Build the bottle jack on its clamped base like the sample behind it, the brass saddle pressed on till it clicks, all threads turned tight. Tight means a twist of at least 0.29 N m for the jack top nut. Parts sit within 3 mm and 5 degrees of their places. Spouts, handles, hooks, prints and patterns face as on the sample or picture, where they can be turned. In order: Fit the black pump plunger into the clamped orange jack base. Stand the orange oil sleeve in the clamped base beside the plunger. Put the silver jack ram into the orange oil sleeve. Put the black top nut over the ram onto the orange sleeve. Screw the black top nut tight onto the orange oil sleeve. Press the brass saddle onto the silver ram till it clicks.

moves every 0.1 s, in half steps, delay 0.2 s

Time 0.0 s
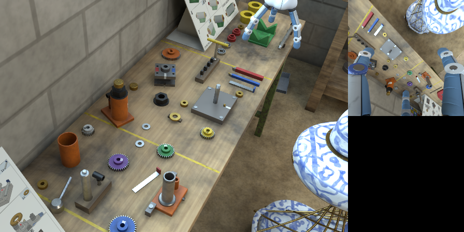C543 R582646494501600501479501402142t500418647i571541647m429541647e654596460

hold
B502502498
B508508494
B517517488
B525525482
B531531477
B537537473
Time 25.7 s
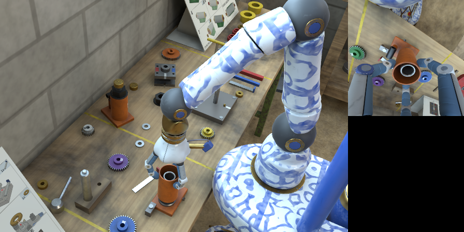C543 R512714414500600499453499412051t500467645i530517646m471517645e572598429

R500512500
R500504500
R501500502
hold
hold
Rt500514496i480488493m519489493
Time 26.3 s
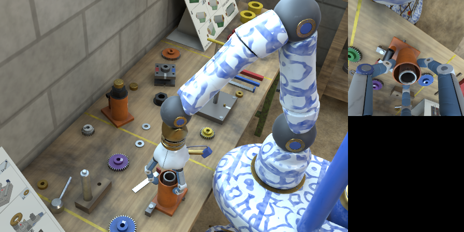C543 R512717414500600499453499412051t500468645i530518646m471517645e569598429

R501498502t500501500i499500500m501500500
Rt500499500i501500500m499500500
Rt500498500i501500500m499500500
Rt500498500m499500500
Rt500497500i501500500m498500500
Rt500492501i506503500m492503500
Rt500492501i508504500m492504500
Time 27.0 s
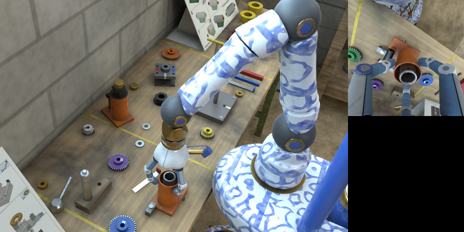C543 R512717414500600499453499412058t500464646i533520646m469519646e570598429

Rt500493501i505503500
Ri502501500m497501500
R500498500
R500488500
R500476500m500500501
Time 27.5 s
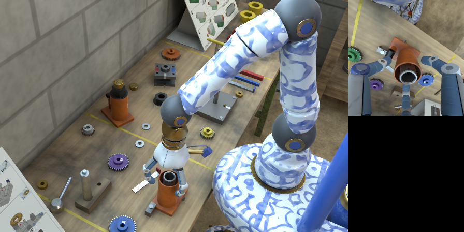C543 R512717414500600499453499412074t500456647i539523646m461522646e570598429

R498454501
R493436499t500502500i498499500m502499500
R474438496t500508500i493496500m507496500
R450450497t500512500i490494500m511494500
R426462497t500512500i490494500m510494500
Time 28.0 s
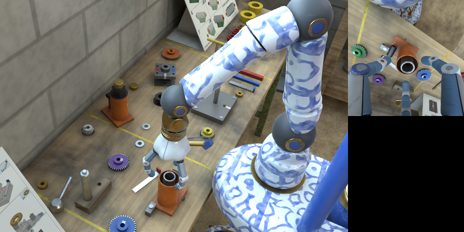C543 R511705414499600499453499412072t500457647i538522646m462522647e576597428

R410470495t500506500i490494500m509495500
R403474494t500505500i496497500m505498500
R403474494t500501500i499499500m501500500
R403472494t500507498i493496498m507496498
R403472494t500502500i498499500m501499500
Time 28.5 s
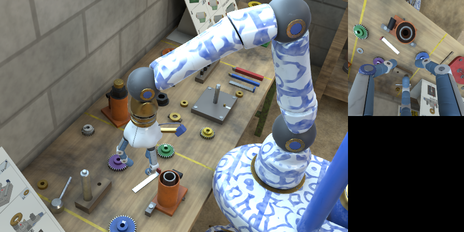C543 R488695413501600499453500412044t500470647i526515647m474515647e559602430

R404474493t500505498i495497498m506497498
R409478493t500498501i502501501m498501501
R426492497501500502500
R447510496
R471526498
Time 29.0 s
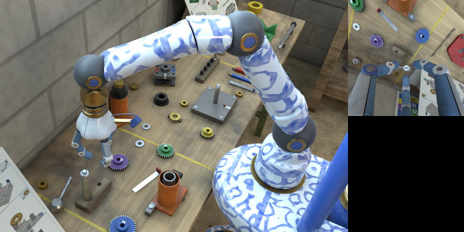C543 R461689411501600500453500412038t500473646i523513646m477513646e538614430

R488536499
R497530499
R500520500
R500510500
hold
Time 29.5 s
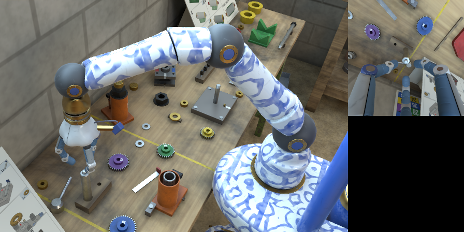C543 R457696411500600500453500412040t500472647i524514647m476514647e534618430

hold
hold
hold
R500508500
R498518501
R499530503
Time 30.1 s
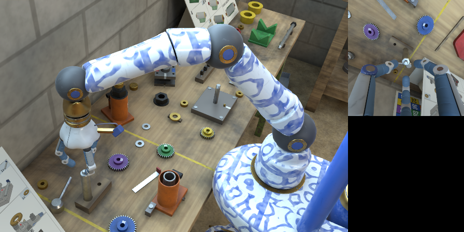C543 R456697411500600500453500412040t500472647i524514647m476514647e534618430

R499540503
R498540501
R500536500t500503500i497499500m503498500
R502524499t500509500i493496500m508496500
R500514500t500512500i489494500m510494500
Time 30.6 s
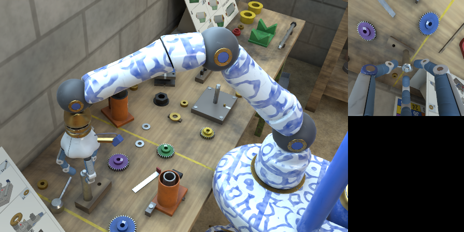C543 R456707411500600500453500412039t500473647i524514647m476514647e531621430

Rt500511496i487492494m513492494
R500502500t500502500i499499500m502499500
Rt500505498i494496497m506497498
Rt500518492i479488488m520489489
Rt500529482i465480473m533481473
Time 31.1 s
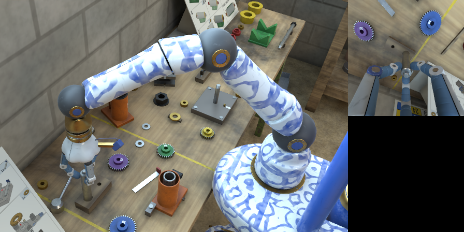C543 R456709411500600500453500412020t500483646i516510646m485509646e531621430

Rt500526484i468481475m530482476
R500496500t500519489i475484483m524486484
R500486500t500518490i477485485m522487485
R500468500i476484483m523487484
R504442500t500521488i473483481m526485482
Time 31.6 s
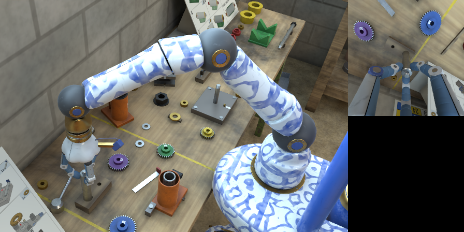C543 R456708411500600500453500412017t500484646i515510646m486508646e531621430

R509420500t500523486i471482478m528484479
R528406503t500524486i470481477m529483478
R547406502m529484478
R571422505
R588442506
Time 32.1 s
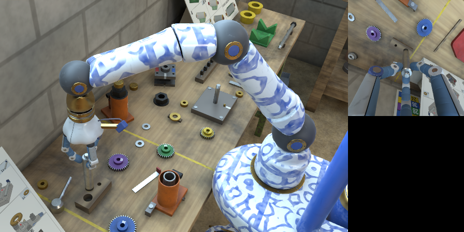C543 R464686411499600500453500412017t500484646i515509646m486508646e540613430

R597452506499500498500t500523486i471481478m528484479
R600458507
R600460507
R602460506499500498500
R602460506
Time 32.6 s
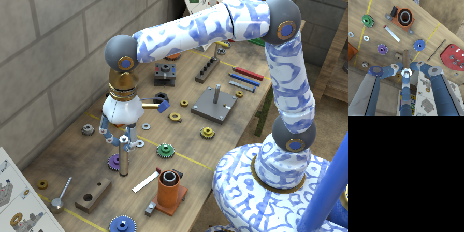C543 R487675413499600499453499412017t500484646i515509646m486508646e566599430

R595464505
R577480504
R557500505
R532522503
R513536500
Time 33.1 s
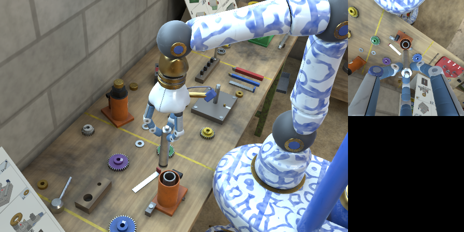C543 R511670414499600499453499412017t500484646i515509646m486508646e590595425

R503530501
R501516502
R501504502
R500500500
hold
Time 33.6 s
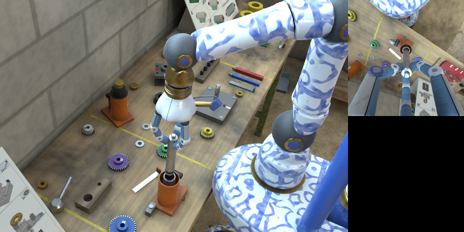C543 R512676414500600499453499412017t500484646i515509646m486508646e590595425

hold
hold
R501504497
R501512497
R501516497
R499518498
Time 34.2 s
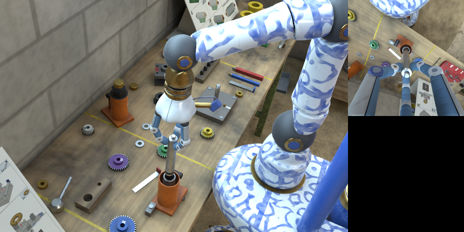C543 R512678414500600499453499412017t500484646i515509646m486508646e590595425

R500524500
R501532502
R500552500
R500572500t500524486i470479476m529483478
R500580500t500525485i469479475m530483477
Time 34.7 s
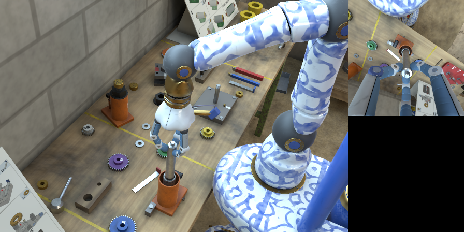C543 R512684414500600499453499412017t500485645i515509646m487508645e587595426

R503580501i468479474m530483476
R500574500i469479475
R500566500
R500554500
R502540499
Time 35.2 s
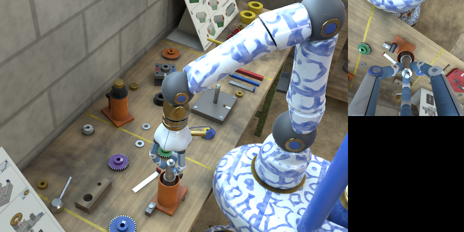C543 R512704414500600499453499412017t500485645i516509646m487508645e578596428

R502524499t501526484i468479474m530482476
Ri466481474m531481475
R500518500501500497500t500527483i466480473m532481474
Rt500528482i465480472m532481473
hold
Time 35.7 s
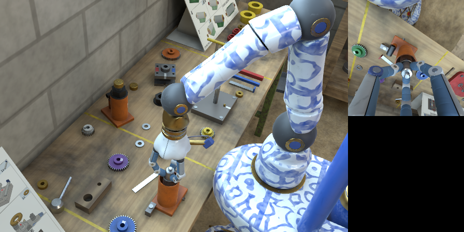C543 R512707413500600499453499412017t500485645i515509645m487508645e575597428

Rt500522488i472484481m526484481
R500510500t500508496i489494495m510494495
R500500500t500499500i500500501m500500501
R500500500t500499500i501500500m499500500
Rt500499500i501501500m499501500
Rt500499499i501501499m499501499
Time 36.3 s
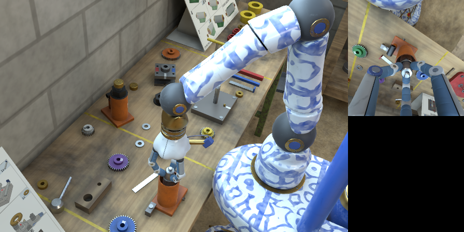C543 R512707413501600499453499412021t500482646i517510647m485509646e576597428

Rt500494500i504502500m495503500
Rt500490500i507504500m491505500
Rt500492501i506503500m492504501
Rm495502501
hold
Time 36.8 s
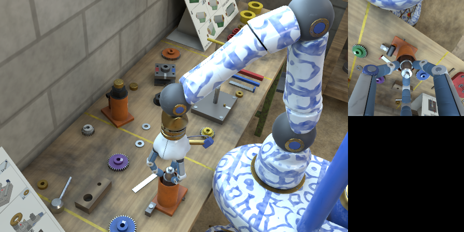C543 R512707413501600499453500412038t500473646i524514646m477514646e576597428

R500502500i500500501
hold
hold
hold
R501486502t500494500i505503499m495503500
R501470502t500489500i510505499m490506500
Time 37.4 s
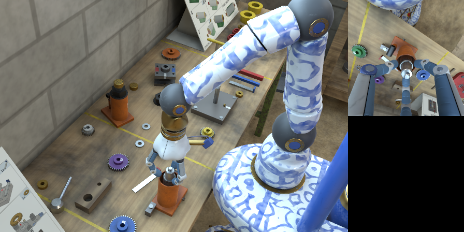C543 R512707413501600499453500412040t500472646i524514647m476514646e575597428

R500452504i509505500m491505500
R500442513
R498458538
R496480563500498500500
R494496587
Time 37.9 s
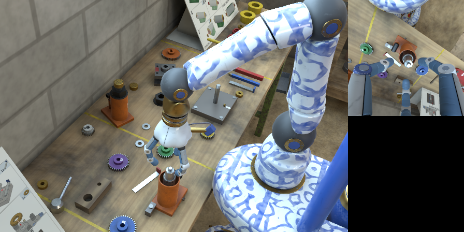C543 R512696418501600499453499412061t500461646i533519647m466519647e583596427

R496508601501498502500
R496516607
R496518607503498501500
R495522608502496499500
R496524605
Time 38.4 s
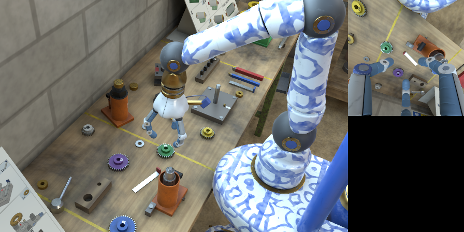C543 R511698447500600498455499411062t500461646i534519647m466520647e580596431

R496526605503498501500
R496526605
R496526605503498501500
R495526608503496501500
R495524608
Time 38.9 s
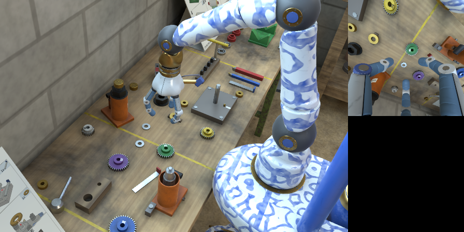C543 R510705476500600498458499409062t500461646i534519647m466520647e570599442

R496524605503498501500
R496526605503498501500
R496526605503498501500
R496526605503498501500
R494526602501496502500
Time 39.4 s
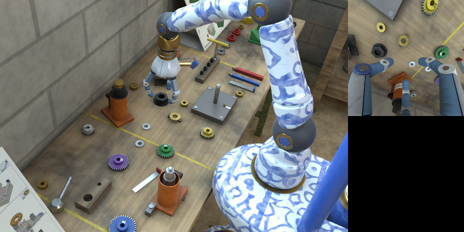C543 R509711502500600499460499409062t500461646i534519647m466520647e561607457

R494536588
R497548570
R498552538503500501500
R498550514
R498536501
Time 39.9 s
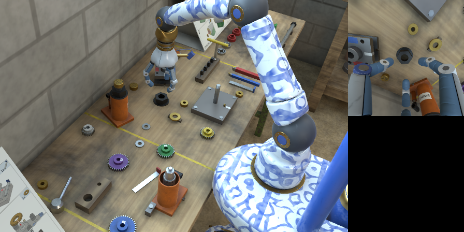C543 R508723524500600499461499408062t500461646i534519647m466520647e554618472

R498522501
hold
R499502498
hold
R500500500
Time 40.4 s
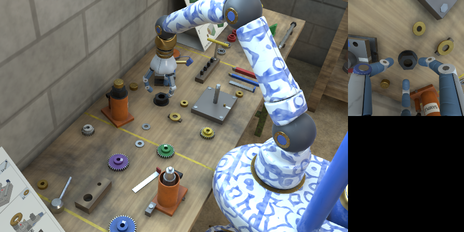C543 R508728524500600499461499408062t500461646i534519647m466520647e553620474

hold
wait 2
R501508497500498500500
R500520496502496499500
R500530496502496499500
R502534495500496500500t500502500i497499500m502499500
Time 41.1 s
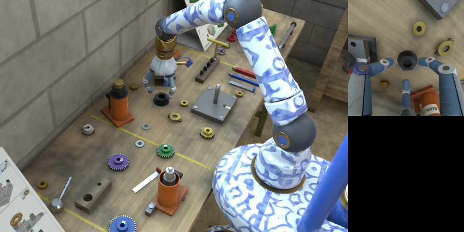C543 R508731523500600500463500407062t500461646i534519647m466520647e552621474

R503528497t500508500i493496500m507496500
R500518500t500511500i490494500m510494500e491508500
R498508501t500511500i490494500m510494500
R500502500t500504499i494496498m506496498
Rt500516493i478487488m521488489
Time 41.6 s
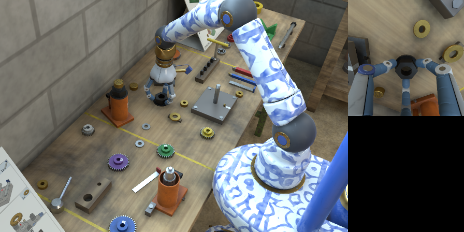C543 R508736523500600500465500406042t500472646i525515647m475515647e550623475

Rt500529484i463479474m535480475
Rt500536479i458476466m541477467
Rt500537477i457475463m542477465
hold
Ri458474463m542476465
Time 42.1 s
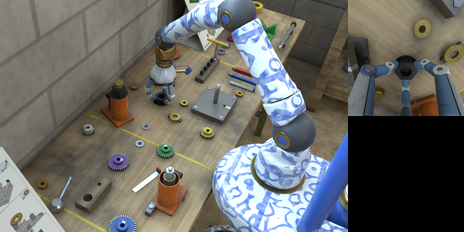C543 R508736523500600500465500406036t500474645i522514645m477513645e550623475

Rt500535478
hold
hold
R500496500
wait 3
R500486500
R499470498
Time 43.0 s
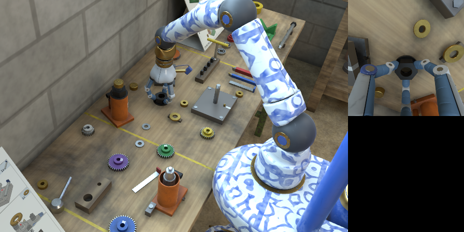C543 R508736523500600500465500407036t500475645i522514645m477513645e550623475

R501446497500498500500
R501424493500496500500
R502412475500488500500
R501414455500480500500
R502430437500472500500
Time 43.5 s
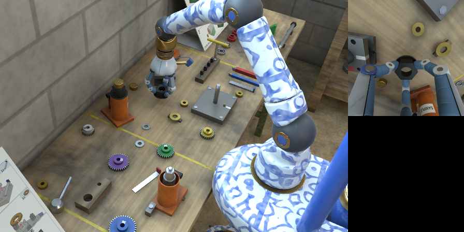C543 R508722521500600500467500406036t500475645i522514645m477513645e555615469

R503452424500466500500
R502468418499464498500i458473463m543477465
R504474417499464498500
R505478419500464500500
R503478420500464500500
